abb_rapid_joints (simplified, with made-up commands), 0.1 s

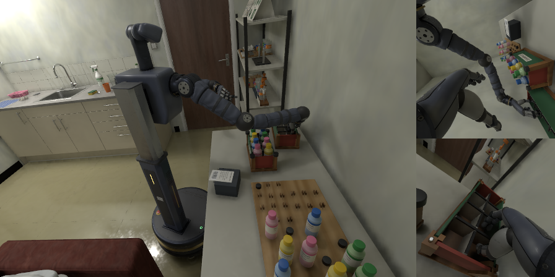R joints -6 56 35 52 87 -72 -73, 368 -703 883, 8 3 -100, 96 27 8, 39, tips 15 20 124, 24 74 125, 6 74 125, -10 41 64, -22 39 59. L joints 74 -13 -95 54 -14 59 11, 387 -332 1074, -4 -96 -28, 98 1 -18, 96, tips 15 12 123, 21 -106 124, 4 -106 125, -13 -107 122, -28 -104 102. Torso joints 772. Base. Camera -756 -765 1572, 73 42 -54, 42 -90 -13
T_ROB_R: MoveAbsJ [-5.9,55.8,34.8,51.8,87.0,-72.3,-72.9], v10, fine, tool0;
T_ROB_R: g_MoveTo 39.3;
T_ROB_R: Set_thumb [14.9,19.6,124.4];
T_ROB_R: Set_index [24.0,73.8,124.9];
T_ROB_R: Set_middle [6.1,74.0,125.1];
T_ROB_R: Set_ring [-9.9,41.0,64.5];
T_ROB_R: Set_little [-21.7,39.4,58.9];
T_ROB_L: MoveAbsJ [73.8,-13.3,-94.9,54.2,-14.0,58.9,10.8], v10, fine, tool0;
T_ROB_L: g_MoveTo 96.0;
T_ROB_L: Set_thumb [15.1,12.0,123.1];
T_ROB_L: Set_index [21.1,-105.7,124.2];
T_ROB_L: Set_middle [4.0,-106.2,125.3];
T_ROB_L: Set_ring [-12.5,-106.9,121.5];
T_ROB_L: Set_little [-28.1,-104.4,102.2];
Set_torso [772.4];
Set_base [0.0,0.0,0.0];

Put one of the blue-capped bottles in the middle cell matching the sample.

T_ROB_R: MoveAbsJ [-8.9,56.8,37.6,55.8,87.2,-73.7,-69.4], v200, fine, tool0;
T_ROB_R: Set_thumb [14.8,18.9,124.6];
T_ROB_R: Set_index [23.9,74.6,125.3];
T_ROB_R: Set_middle [6.1,74.6,125.6];
T_ROB_R: Set_ring [-9.9,40.9,65.7];
T_ROB_R: Set_little [-21.4,39.5,58.7];
T_ROB_L: MoveAbsJ [73.8,-13.2,-94.9,54.4,-14.0,58.8,10.8], v10, fine, tool0;
